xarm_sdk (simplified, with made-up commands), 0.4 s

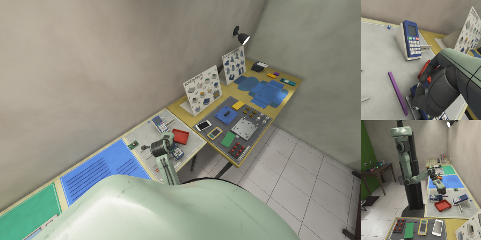R 315 365 59, 3 3 -100, 86 51 4, 3, tips 23 40 128, 24 70 131, 8 54 76, -13 51 67. Base. Head 40 52. Camera 88 49 805, 47 40 -78, 64 -76 0
arm.set_servo_cartesian([315.4, 364.8, 59.2, 178.0, -0.5, 120.4])
arm.set_gripper_position(19)
arm.move_thumb(22.5, 40.3, 128.4)
arm.move_index(24.3, 69.6, 130.6)
arm.move_middle(8.0, 54.4, 75.9)
arm.move_ring(-13.5, 51.3, 67.1)
base.move(0.0, 0.0, 0.0)
head.move(40.2, 51.6)

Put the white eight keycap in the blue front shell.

arm.set_servo_cartesian([319.5, 325.7, 62.8, 178.2, -0.3, 103.3])
arm.set_gripper_position(0)
arm.move_thumb(22.5, 44.5, 126.3)
arm.move_index(24.6, 66.3, 128.7)
arm.move_middle(8.1, 54.5, 75.9)
arm.move_ring(-13.4, 50.5, 67.6)
base.move(-0.2, 0.0, 0.0)
